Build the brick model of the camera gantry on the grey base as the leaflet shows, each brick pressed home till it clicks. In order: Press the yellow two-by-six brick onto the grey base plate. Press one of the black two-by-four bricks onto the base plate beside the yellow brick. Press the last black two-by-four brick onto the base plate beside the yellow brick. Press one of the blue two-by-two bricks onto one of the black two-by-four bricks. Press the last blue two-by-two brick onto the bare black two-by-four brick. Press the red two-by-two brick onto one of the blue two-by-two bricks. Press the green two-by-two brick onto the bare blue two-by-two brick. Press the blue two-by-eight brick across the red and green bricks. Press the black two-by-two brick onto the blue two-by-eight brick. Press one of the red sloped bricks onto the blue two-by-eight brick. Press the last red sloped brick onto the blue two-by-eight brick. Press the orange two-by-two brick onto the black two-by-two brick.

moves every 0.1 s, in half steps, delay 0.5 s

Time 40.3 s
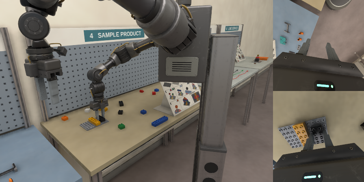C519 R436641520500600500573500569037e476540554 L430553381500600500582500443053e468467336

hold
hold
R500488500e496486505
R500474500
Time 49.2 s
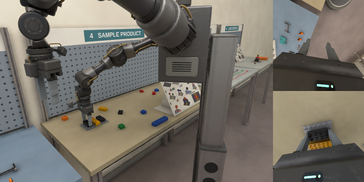C519 R418640503500600500431500573063e470538518 L429553381500600500582500443053e468467336

R502520501
R502506501
R502500501
R502494501
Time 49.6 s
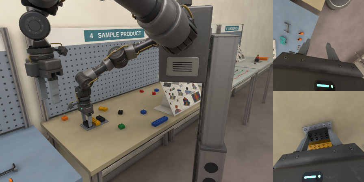C519 R418641503500600500431500573063e471540514 L430552381499600500582501443053e468467336

hold
hold
hold
hold
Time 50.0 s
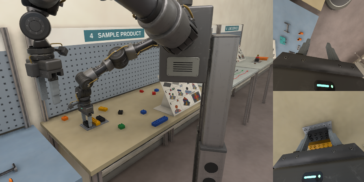C519 R418641503500600500431500573063e471540515 L430553381499600500582501443053e468467336

hold
R500502500
R500504500
R501506498
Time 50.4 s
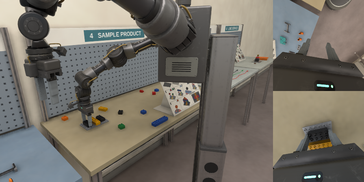C519 R418640503500600500431500573063e470538517 L429553381500600500582500443053e468467336

R503508500
R503522500
R502536501
R502540501
